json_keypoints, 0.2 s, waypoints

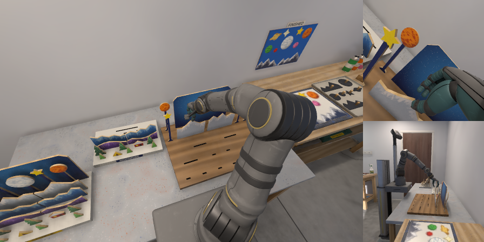R 512 -79 168, 1 1 -100, 100 1 1, 17, tips 13 24 105, 17 54 105, 4 54 105. Base. Head -18 49. Camera 14 134 761, 62 -20 -75, -31 -95 0
{"arm": {"points": [511.4, -79.4, 288.4, 493.6, -78.9, 168.3, 530.8, -78.6, 168.6], "thumb": [13.0, 24.3, 104.7], "index": [17.4, 54.1, 105.4], "middle": [3.7, 54.1, 105.4]}, "base": [0.0, 0.0, 0.000], "head": [-0.314, 0.855]}

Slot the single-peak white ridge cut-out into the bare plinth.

{"arm": {"points": [511.4, -79.1, 288.2, 493.5, -78.7, 168.1, 530.8, -78.4, 168.3], "thumb": [13.0, 24.5, 104.7], "index": [17.4, 54.0, 105.4], "middle": [3.7, 55.0, 105.3]}}
